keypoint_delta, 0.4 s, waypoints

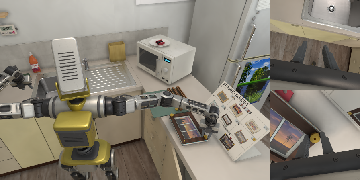R 451 959 761, 0 100 0, 91 0 -41, 28. L -744 722 991, -14 87 47, 96 0 28, 40. Base. Camera 1007, -1 60 80, 100 1 0

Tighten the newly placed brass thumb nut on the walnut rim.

R500500500507500491493500509 L500500500 B500500500
